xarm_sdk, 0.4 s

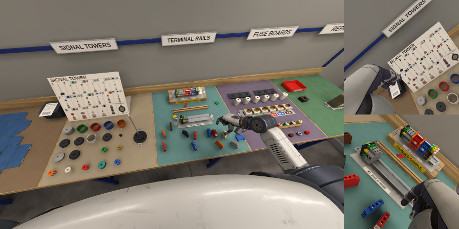R 403 -348 107, 0 12 -99, 95 30 3, 39, tips 15 10 125, 15 84 126, 6 43 74, -10 40 66, -21 39 60. L 378 506 522, 0 0 -100, -100 0 0, 96, tips 15 12 123, 21 -106 124, 4 -106 125, -13 -107 122, -28 -104 102. Base. Head -9 54. Camera 121 -11 703, 58 -9 -81, -15 -99 0
right.set_servo_cartesian([403.1, -348.2, 107.0, 178.1, -6.4, 107.8])
right.set_gripper_position(345)
right.move_thumb(14.6, 9.9, 124.7)
right.move_index(14.5, 84.4, 125.5)
right.move_middle(6.2, 43.4, 74.2)
right.move_ring(-9.8, 40.2, 65.9)
right.move_little(-21.0, 39.3, 59.7)
left.set_servo_cartesian([377.6, 505.7, 522.2, -179.9, -0.1, -90.0])
left.set_gripper_position(850)
left.move_thumb(15.0, 12.0, 123.1)
left.move_index(21.1, -105.6, 124.2)
left.move_middle(4.0, -106.2, 125.3)
left.move_ring(-12.6, -106.9, 121.5)
left.move_little(-28.2, -104.4, 102.2)
base.move(0.0, 0.0, 0.0)
head.move(-8.5, 54.4)

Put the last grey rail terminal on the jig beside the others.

right.set_servo_cartesian([331.1, -420.6, 85.9, 179.7, -4.2, 115.5])
right.set_gripper_position(347)
right.move_thumb(14.4, 10.0, 124.8)
right.move_index(14.6, 84.9, 125.5)
right.move_middle(6.2, 43.4, 73.5)
right.move_ring(-9.9, 40.1, 65.8)
right.move_little(-21.1, 39.3, 59.3)
left.set_servo_cartesian([378.1, 505.8, 521.8, -180.0, 0.0, -90.1])
base.move(0.0, -0.1, 0.0)
head.move(-8.4, 54.4)
